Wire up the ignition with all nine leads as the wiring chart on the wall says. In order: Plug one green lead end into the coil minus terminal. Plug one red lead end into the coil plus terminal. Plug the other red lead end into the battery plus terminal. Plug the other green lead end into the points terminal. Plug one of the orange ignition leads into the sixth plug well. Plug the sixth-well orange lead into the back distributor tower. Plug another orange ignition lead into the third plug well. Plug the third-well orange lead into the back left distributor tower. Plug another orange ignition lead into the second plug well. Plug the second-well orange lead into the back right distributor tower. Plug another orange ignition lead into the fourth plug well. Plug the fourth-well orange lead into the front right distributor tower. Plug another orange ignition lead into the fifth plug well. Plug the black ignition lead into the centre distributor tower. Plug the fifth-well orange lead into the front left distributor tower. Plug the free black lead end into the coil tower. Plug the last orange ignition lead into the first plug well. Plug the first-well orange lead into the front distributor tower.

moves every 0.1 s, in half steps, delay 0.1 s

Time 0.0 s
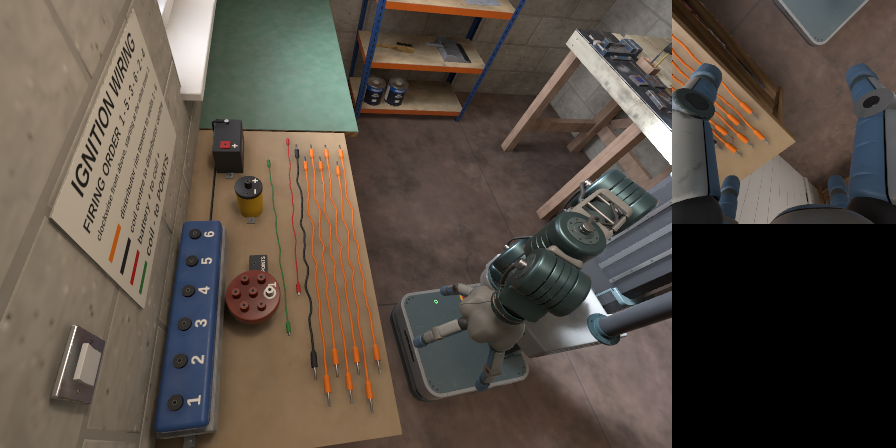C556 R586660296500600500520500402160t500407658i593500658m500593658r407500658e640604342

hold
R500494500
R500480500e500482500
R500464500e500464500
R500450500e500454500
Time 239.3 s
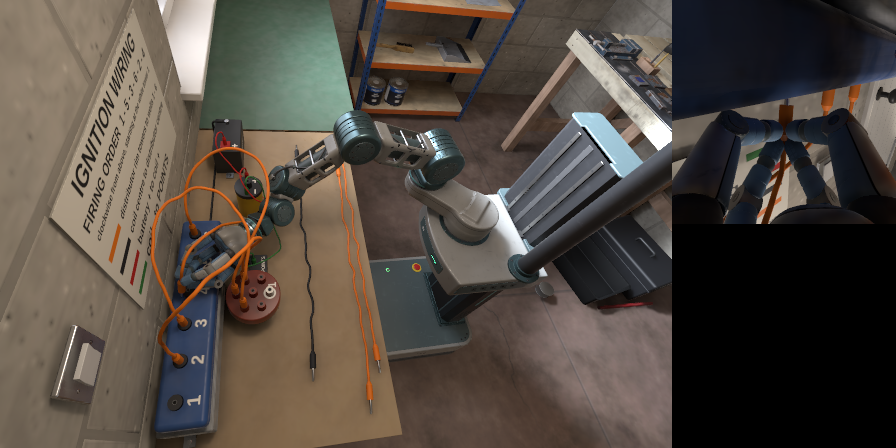C556 R442682326432504426552431449010t500485655i516500654m500514659r487500660e530634399

hold
hold
R499512497
R501508498
R501502498
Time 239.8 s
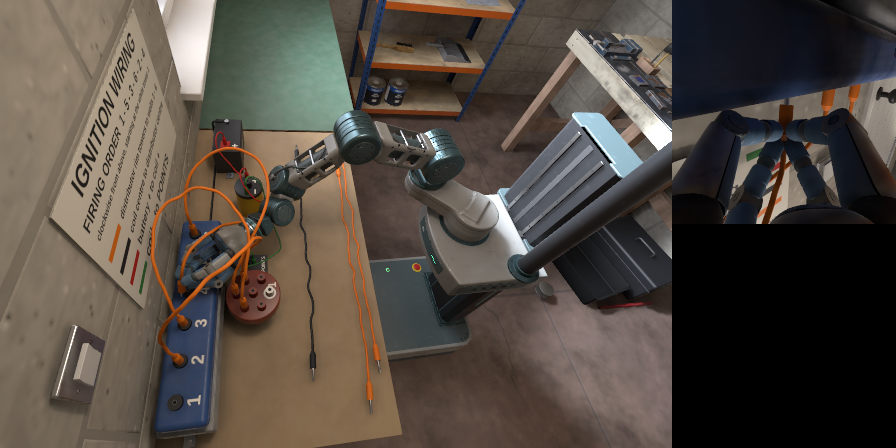C556 R442681326432504426552431449010t500485655i516500654m500514659r487500660e530633399

R501500498
R502502501494500504500i499500500
R505504504487500509500
R503508508488500507500
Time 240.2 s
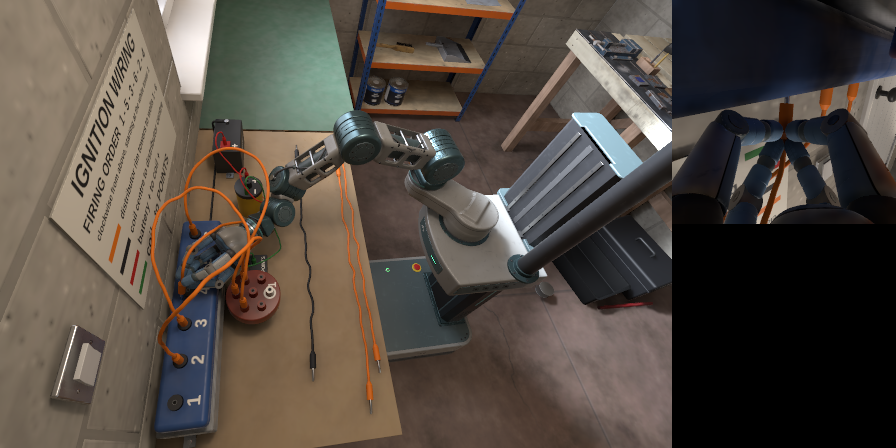C556 R442682326432499426553431452010t500485655i515500654m500514659r487500660e529636399

R503512504
R502518501500500500500
R500522500503500499500
R499522497
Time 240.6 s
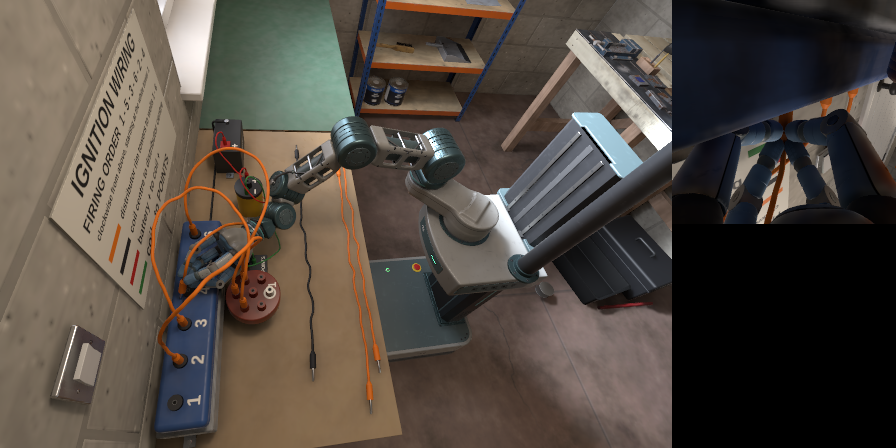C556 R443684327432497426554431453010t500485655i515500654m500514659r487500660e528640400

Ri499500500
R498504499t500501500i498500499m500486493r516500492
Ri497500499m500484492r517500492
Rt500502499i496500498m500483491r518500490
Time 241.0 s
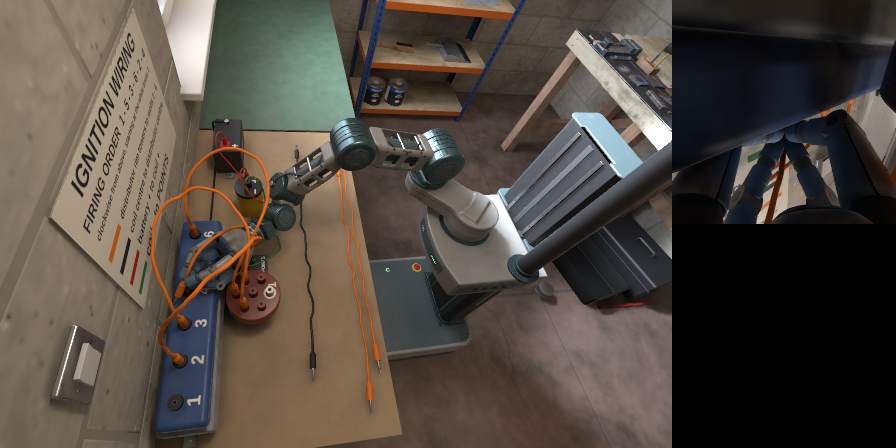C556 R443685327432497426554431452008t500487655i514500654m500514659r487500660e528640399

Rt500502499i495500498m500481491r520500490
Rt500503499i495500498m500480490r521500489
Rt500502499m500481490r520500489
R501498498t500497501i502500501m500490493r510500493
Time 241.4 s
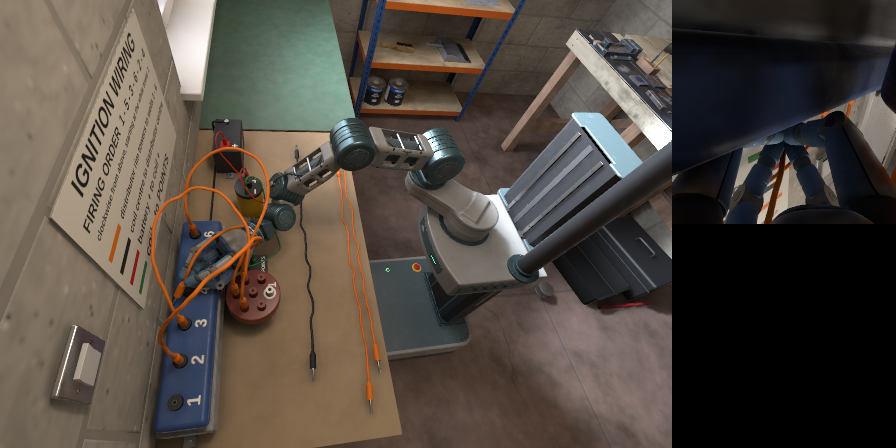C556 R443685327432498426554431453006t500489654i511500653m500513660r487500660e528640399

R503496499t500489502i511500503m500505496r495500496
Rt500486503i515500504m500512498r487500497
Rt500487503m500513499r486500499
Rt500490502i507500502r489500500
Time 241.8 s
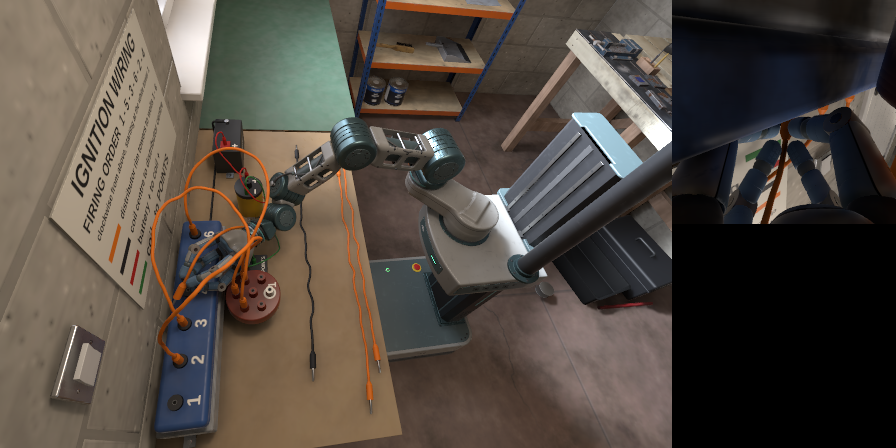C556 R443684326433497426555431453026t500478657i524500657m500523657r477500657e529639399

Rt500492502m500504500r495500500
Rt500493501r499500500
Rt500493501m500499500
hold
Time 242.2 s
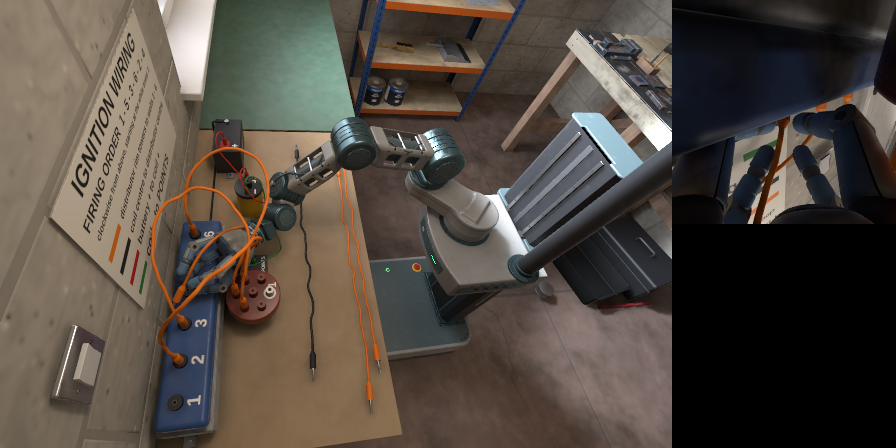C556 R444684326433497426555431453034t500474657i526500657m500527657r473500657e529639399

Rr501500500
Rt500498501i498500500m500498500r502500500
Rt500504500i495500500m500495500r505500500
Rt500505500
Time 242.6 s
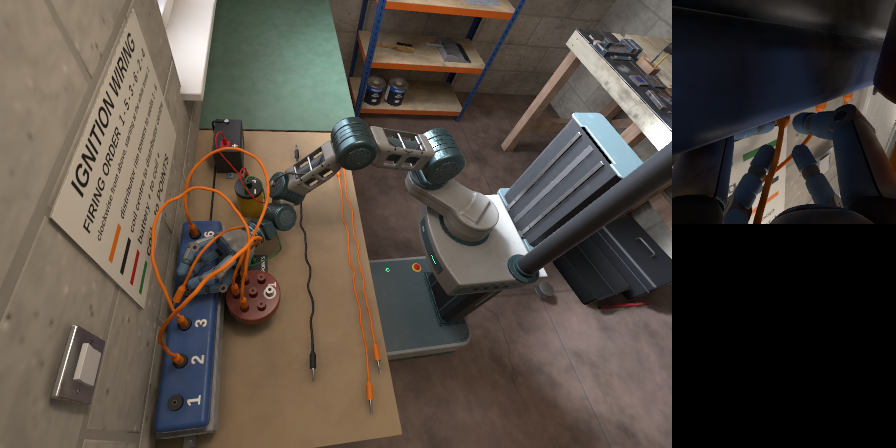C556 R443684326433498426555431453030t500475658i524500657m500525657r475500657e529639399

Rt500505500i495500500m500495500r505500500
Rt500505500i495500500m500495500r505500500
Rt500505500i495500500m500495500r505500500
Rt500505500i495500500m500495500r505500500
